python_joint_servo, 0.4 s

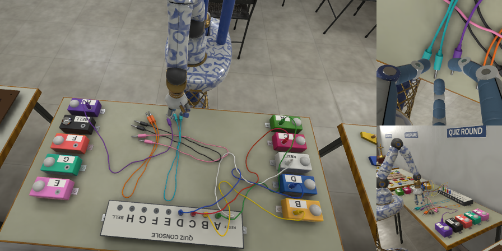R joints 9 21 2 138 -7 21 89, 359 -44 68, -1 -3 -100, 1 -100 3, 31, tips 0 -23 147, 21 11 147, -20 12 147. Torso joints 529. Base. Camera 857 23 844, -49 -1 -87, -7 100 3
arm.servo_j([0.159, 0.372, 0.041, 2.411, -0.122, 0.373, 1.557])
arm.gripper.move(0.031)
arm.move_thumb(0.000, -0.023, 0.147)
arm.move_index(0.021, 0.011, 0.147)
arm.move_middle(-0.020, 0.012, 0.147)
torso.move(0.529)
base.move(0.000, 0.000, 0.000)

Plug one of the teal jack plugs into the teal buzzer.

arm.servo_j([0.135, 0.450, 0.072, 2.403, -0.108, 0.348, 1.547])
arm.move_middle(-0.021, 0.011, 0.147)
